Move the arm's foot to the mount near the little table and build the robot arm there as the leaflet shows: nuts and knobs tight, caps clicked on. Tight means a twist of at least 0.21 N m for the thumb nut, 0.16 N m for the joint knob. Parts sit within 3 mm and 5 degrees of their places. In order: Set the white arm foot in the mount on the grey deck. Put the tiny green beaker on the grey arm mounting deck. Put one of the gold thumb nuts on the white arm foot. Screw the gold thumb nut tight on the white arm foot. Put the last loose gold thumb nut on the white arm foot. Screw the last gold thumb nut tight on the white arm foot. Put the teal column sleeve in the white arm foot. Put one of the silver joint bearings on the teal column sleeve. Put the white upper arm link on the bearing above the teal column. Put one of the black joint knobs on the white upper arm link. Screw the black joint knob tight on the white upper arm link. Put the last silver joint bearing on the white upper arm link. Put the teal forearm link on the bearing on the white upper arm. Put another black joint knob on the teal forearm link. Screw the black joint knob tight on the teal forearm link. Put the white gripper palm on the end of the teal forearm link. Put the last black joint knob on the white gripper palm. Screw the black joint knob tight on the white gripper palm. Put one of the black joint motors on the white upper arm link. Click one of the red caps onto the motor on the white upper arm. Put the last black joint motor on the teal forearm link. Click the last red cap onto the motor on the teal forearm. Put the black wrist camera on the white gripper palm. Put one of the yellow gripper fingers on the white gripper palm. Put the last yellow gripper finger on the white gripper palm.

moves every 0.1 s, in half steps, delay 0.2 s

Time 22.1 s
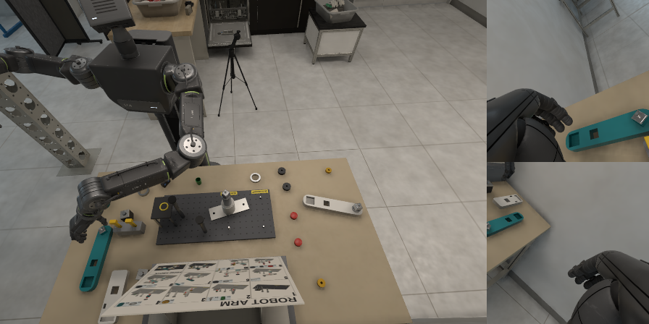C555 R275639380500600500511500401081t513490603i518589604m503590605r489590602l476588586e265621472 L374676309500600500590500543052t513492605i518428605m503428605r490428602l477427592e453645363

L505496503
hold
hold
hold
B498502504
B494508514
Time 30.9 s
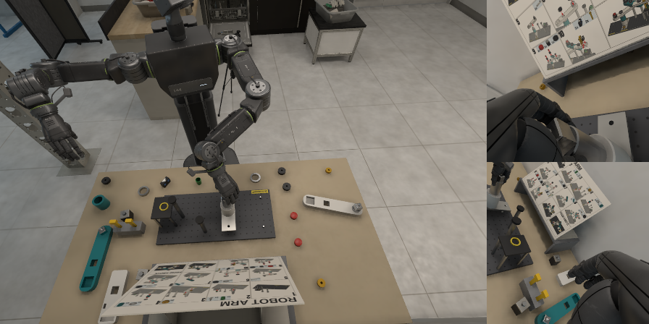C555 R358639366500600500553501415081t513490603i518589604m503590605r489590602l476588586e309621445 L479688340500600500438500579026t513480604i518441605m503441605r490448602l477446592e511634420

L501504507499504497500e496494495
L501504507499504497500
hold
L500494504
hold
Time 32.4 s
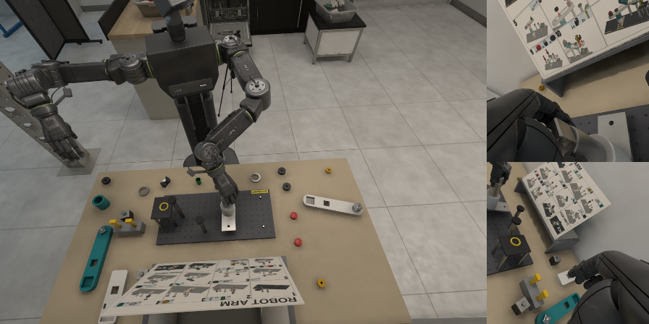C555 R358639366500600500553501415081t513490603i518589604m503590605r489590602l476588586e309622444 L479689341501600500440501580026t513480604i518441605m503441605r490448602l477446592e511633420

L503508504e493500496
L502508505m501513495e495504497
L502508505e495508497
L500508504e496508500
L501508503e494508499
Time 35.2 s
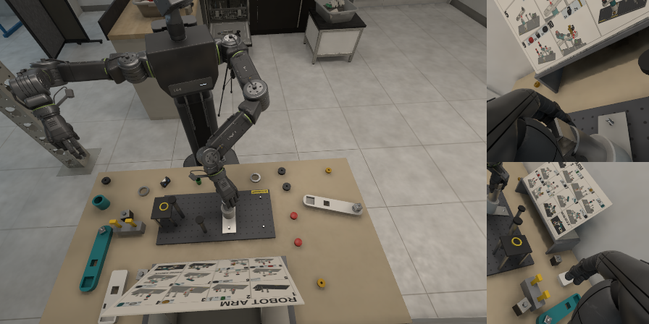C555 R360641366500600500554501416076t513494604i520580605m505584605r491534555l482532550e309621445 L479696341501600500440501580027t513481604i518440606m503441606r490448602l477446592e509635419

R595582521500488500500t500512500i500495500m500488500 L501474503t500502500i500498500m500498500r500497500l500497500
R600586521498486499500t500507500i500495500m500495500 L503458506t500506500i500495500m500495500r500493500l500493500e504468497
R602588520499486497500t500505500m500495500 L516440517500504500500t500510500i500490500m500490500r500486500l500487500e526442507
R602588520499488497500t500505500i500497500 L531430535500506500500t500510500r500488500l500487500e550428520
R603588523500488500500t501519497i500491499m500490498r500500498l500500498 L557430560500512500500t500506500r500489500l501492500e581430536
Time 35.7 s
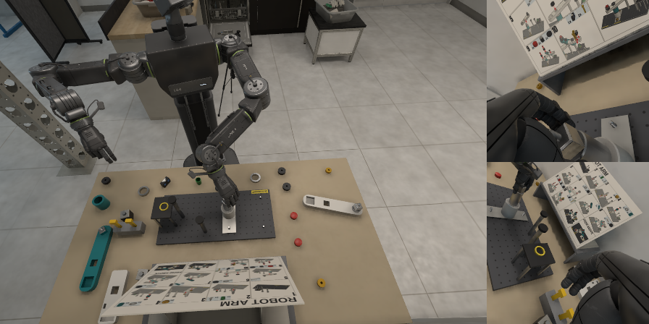C555 R378657370499600500560501420045t513510604i520568606m505569605r492534555l482533550e310622439 L479691341501600500440501580037t513486605i518435606m503436606r490442602l477440592e510632419

R605588524500488500500t500502500i500498500m500498500r501500500l501500500 L575436581502514501500m500498499l501497500
R606586522498486499500t500496500i500501500m500501500r500500501l500500501 L590442595502518501500l500497500
R604588521498486499500t499491501m500504501r500500501l500500501 L593448602502520501500
R602588520498488499500 L597452604502520501500e613470603
R601588522498488499500 L596456605502520501500e606474615
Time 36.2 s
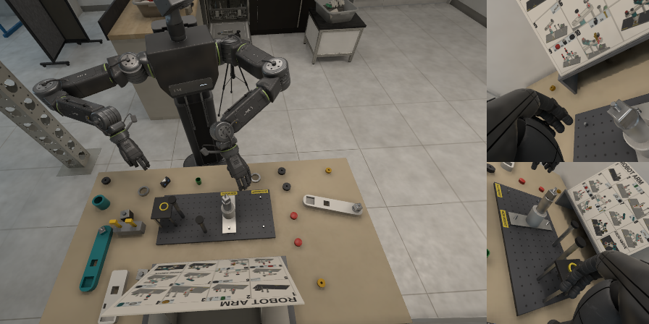C555 R400676374499600500567501426036t513516604i520564605m505564605r492534556l482533550e316631425 L492678355501600499448502585052t513493605i518428606m503429605r489428602l477427592e527619428

R601588522498488499500 L598460606504520502500
R602588520498488499500 L596460605504520502500
R601588520500488500500e580574443 L598462606503520499500
R597586518500488500500e582572453 L598464606503522499500
R590580518498488499500e577562462 L598466606502522501500
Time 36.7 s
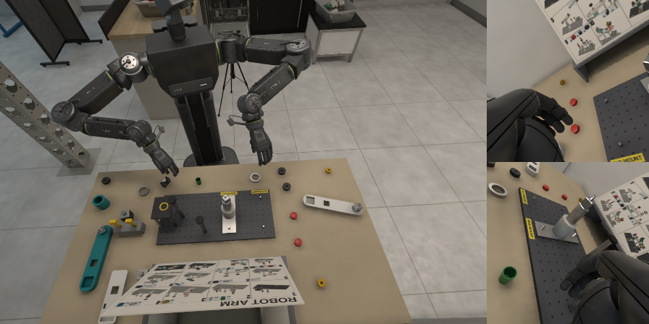C555 R421695378500600500574500433040t513513604i520565605m505566605r492534556l482533550e329646410 L512669376501600499461501592053t513493605i518428606m503429605r489428602l477426592e550614453

R580572515498490499500e571558472 L598466606502520501500
R566560512498492499500 L596466605502520501500
R552548509500494500500 L596466605503520499500
R532530508 L596466605503522499500
L596468605502522501500
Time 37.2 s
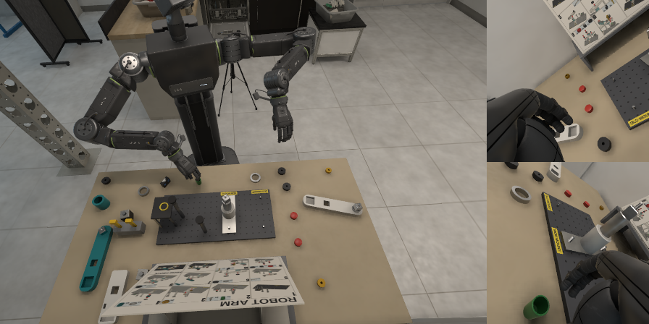C555 R439711381500600500579500439040t513513604i520565605m505566605r492534556l482533550e344659402 L532662398500600499476501597053t513493605i518428606m503429605r489428602l477426592e560618486

R504504502 L592470603502520501500
R498500499498500499500 L590472600502520501500
R498500499 L580474588501518498500
L569478575500514500500e478536559
L543486550501510498500
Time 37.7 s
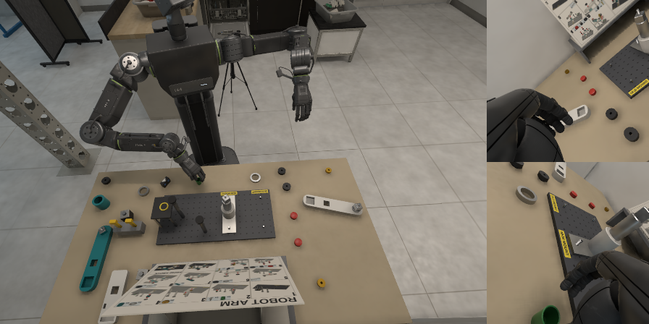C555 R442714382500600500580500439040t513513604i520565605m505566605r492534556l482533550e349662402 L551656420500600500491500600053t513493605i518428606m503429605r489428602l477426592e558628513

L522492527
hold
hold
hold
hold
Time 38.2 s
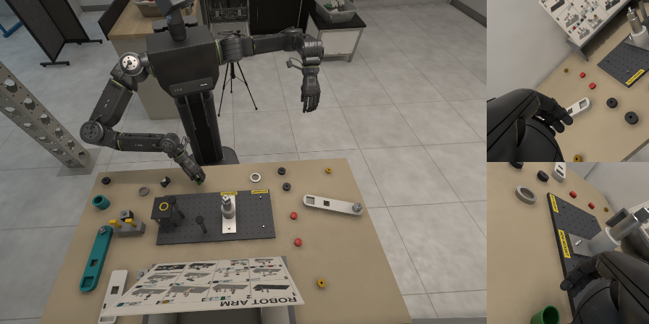C555 R442714382500600500580500439040t513513604i520565605m505566605r492534556l482533550e349662402 L559654428500600500496500600053t513493605i518428606m503429605r489428602l477426592e555633521

hold
hold
L496500500
R496498500
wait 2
L497498501
hold
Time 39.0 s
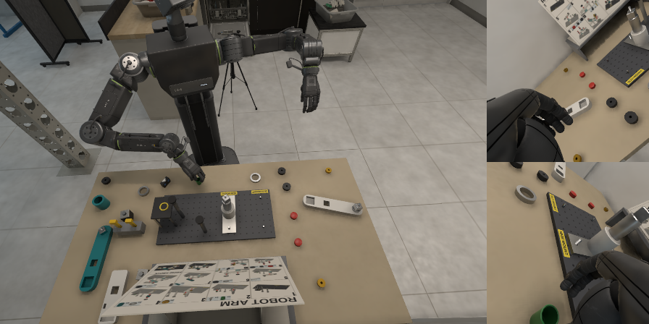C555 R442714382500600500580500439040t513513604i520565605m505566605r492534556l482533550e348662402 L559654428501600500496500600053t513493605i518428606m503429605r489428602l477426592e555633521

hold
R495518502
R493536501
R495548502
R496544503
R497530501
hold
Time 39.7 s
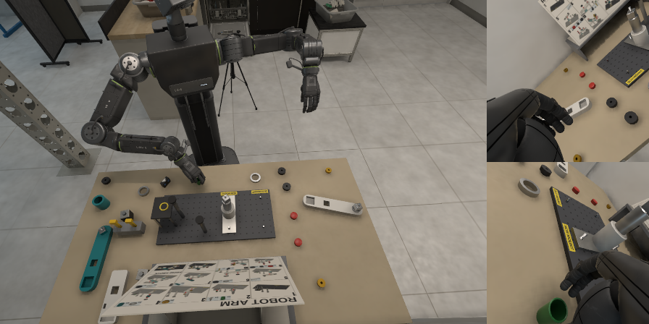C555 R442720381500600500580500439040t513513604i520565605m505566605r492534556l482533550e348664403 L559654427501600500496500600053t513493605i518428606m503429605r489428602l477426592e555633521

hold
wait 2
Rt500506500i500494500m500494500
Rt500512500i500489500m500489500
Rt500505500i500496500m500496500
Rt500506499i500498499m500498499r500500499
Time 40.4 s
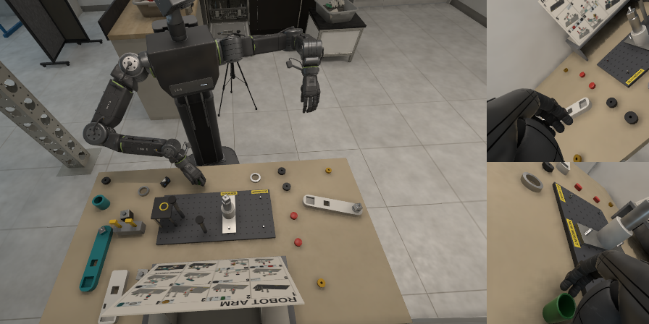C555 R442723381500600500580500439038t513514604i520564605m505565605r492534556l482533550e349666404 L559654427501600500496500600053t513493605i518428606m503429605r489428602l477426592e555633521

Rt500501500i500497500m500497500r499500500
Rt500503500m500495500r500500501
Rt500503500r500500501
Rt500502500i500500499m500499500
Rt501508498i500498499m500498499r500500498l500500499
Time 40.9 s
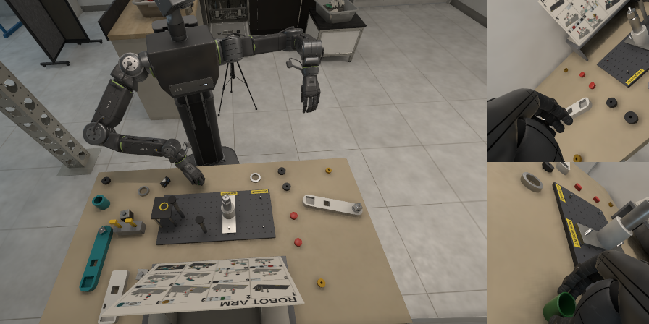C555 R442723381500600500580500439021t513522604i520556605m505556605r491534555l482533550e349666404 L559654427501600500496500600053t513493605i518428606m503429605r489428602l477426592e555633521

Rt501513496i499495498m500495497l501500498
Rt501514496i499494499m500494497r500500497
Ri499492498m499492497l501500498
Rr500500498l501500498
Ri499493498r500500498
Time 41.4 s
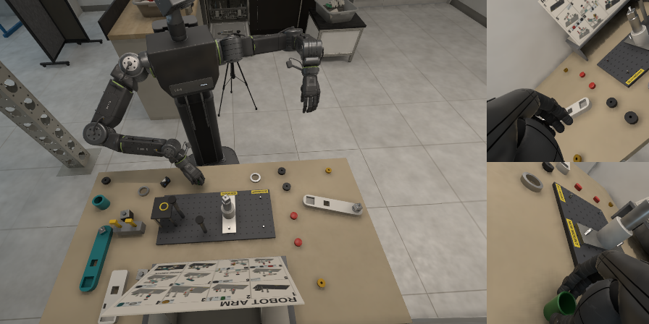C555 R442723381500600500580500439018t513525604i520555605m506556605r492534553l482533548e349666404 L559654427501600500496500600053t513493605i518428606m503429605r489428602l477426592e555633521

Rr500500498l500500498
hold
R499496502t501513496m501494498r500500498l500500498
R497480501
R498458499r500500498l500501498
R495432493
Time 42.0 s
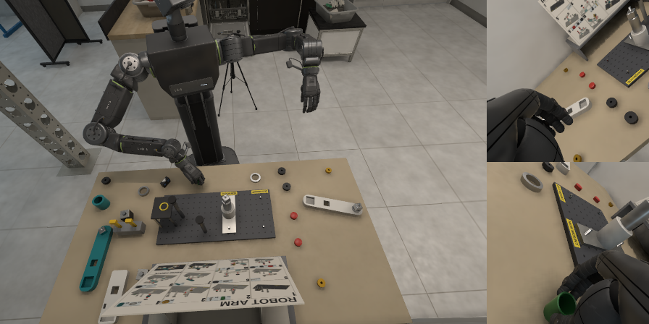C555 R442722382500600500580500439018t513525604i520554605m505555605r492533550l482533545e349665404 L559654427501600500496500600053t513493605i518428606m503429605r489428602l477426592e555633521

R491412486500502500500
R483398473500506500500r500501499l500501499e484444480
R474388459500510500500
R465388443503514499500
R458392430503516499500
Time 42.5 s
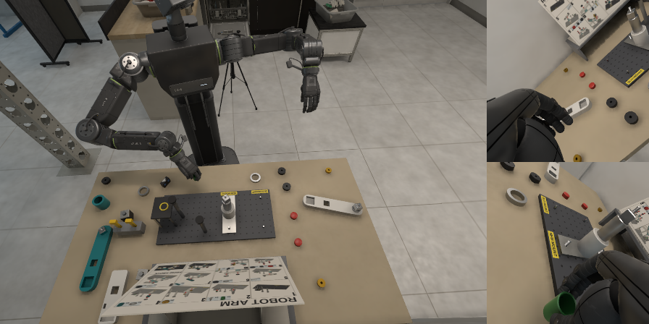C555 R440706378500600499578500438018t513525604i520554605m506555605r492534548l482534543e347659401 L559654427501600500496500600053t513493605i518428606m503429605r489428602l477426592e555633521

R453402418500518500500r499501499
R449412409500520500500
R443426402500524500500
R442438397500526500500
R440462396500526500500
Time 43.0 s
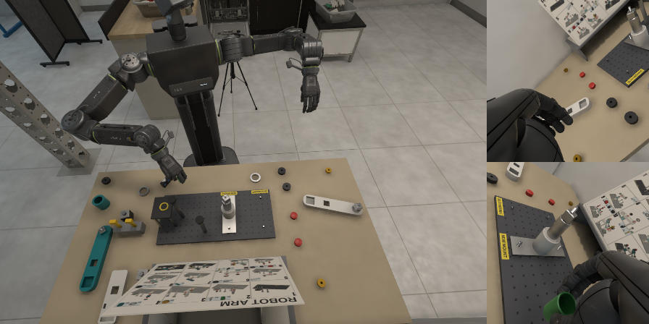C555 R431685362500600500570500428018t513525604i520554605m506555605r491535547l482535543e342647399 L558654427501600500496500600053t513493605i518428606m503429605r489428602l477426592e555633521

R442484397497524501500
R450516415497520501500
R463540437497514501500
R478554465
R490552485e504514502
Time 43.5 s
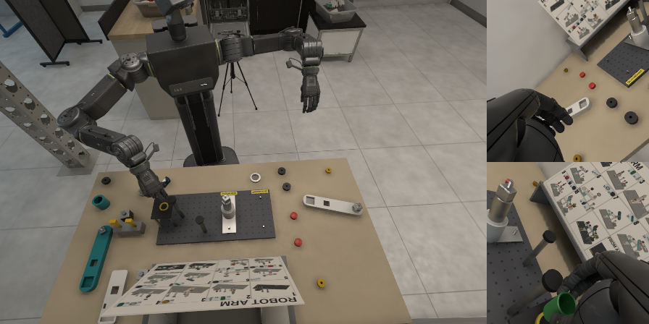C555 R420681341500600501557500418018t513525604i520554605m506555605r491535547l482535543e342643398 L558654427501600500496500600053t513493605i518428606m503429605r489428602l477426592e555633521

R495536497500502500500
R497518501
hold
hold
hold
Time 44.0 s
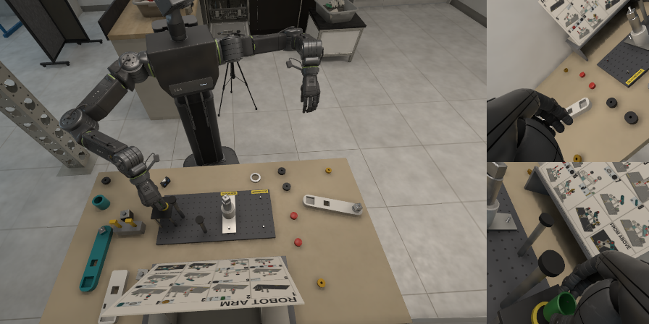C555 R418689337500600501555500416018t513525604i520554605m506555605r491535547l482535543e342646398 L558654427501600500496500600053t513493605i518428606m503429605r489428602l477426592e555633521

R499500502498500499500
R498502504496500498500
R495504504494500499500
R494508506
R495510504496500500500
R496510503
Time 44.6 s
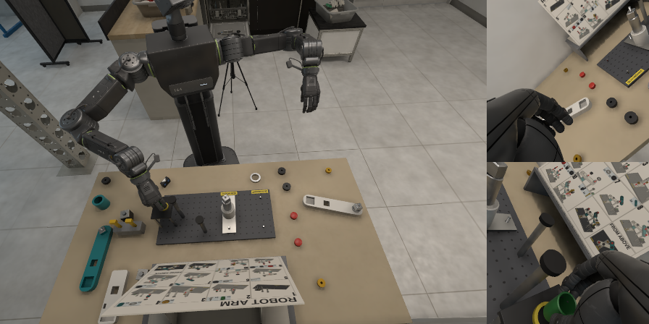C555 R418689337501600499554499416018t513525604i520554605m506555605r491535547l482535543e342646399 L558654427501600500496500600053t513493605i518428606m503429605r489428602l477426592e555633521

R496512503498500499500
R498512504
R498514504
hold
hold
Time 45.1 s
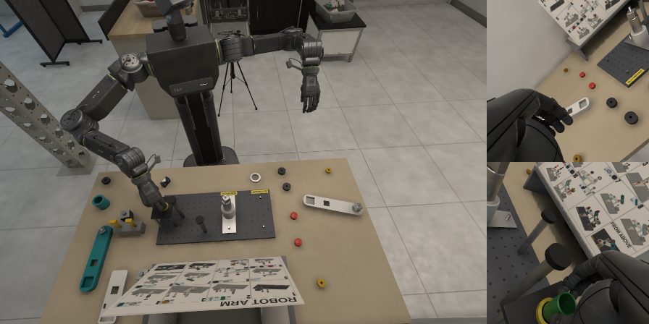C555 R418692338501600497554497416018t513525604i520554605m506555605r491535547l482535543e341647400 L558654427501600500496500600053t513493605i518428606m503429605r489428602l477426592e555633521

hold
hold
Lt500504500i500495500m500497500r500505499l500501500
Lt500510500i501489500m501491501r500521491l502515500
Lt500515499i502485499m502485501r502536472l504533489
Lt500513499i501490499m502485500r502531460l505539469
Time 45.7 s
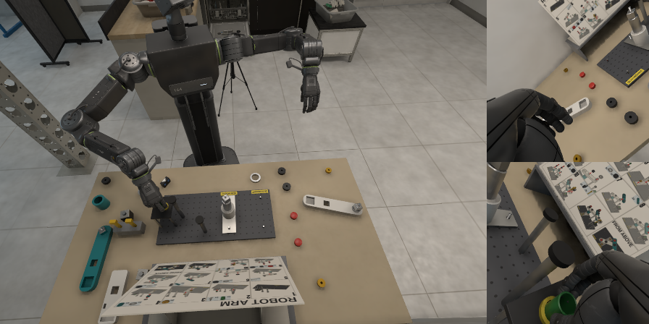C555 R418693338501600497554497416017t513525604i520554605m506555605r491535547l482535543e341648400 L558654427501600500496500600057t513495605i518425606m503427605r489431602l477428592e555633521

Li501494498r502516465l503524460
Lt500503499
Lr500500493l500499487
Lr500499497l501500498
Lr500500499l501500499
